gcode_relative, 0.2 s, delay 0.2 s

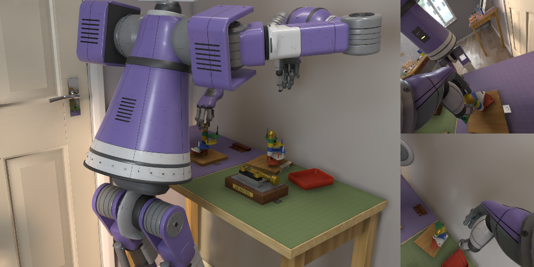R 430 -171 1107, 0 0 -100, 100 0 0, 35, tips 15 22 124, 24 72 125, 7 72 125, -10 40 66. L 405 116 930, 0 1 -100, 100 9 0, 27, tips 14 -26 124, 24 -67 125, 6 -68 125, -10 -41 64. Base. Camera -917 -731 1420, 79 52 -32, 55 -83 1

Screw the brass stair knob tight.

T1 G91 G1 X0.0 Y0.0 Z0.0 A0.0 B0.0 C0.0 S35.2
T2 G91 G1 X-0.4 Y0.1 Z0.8 A0.5 B0.1 C21.3 S26.8
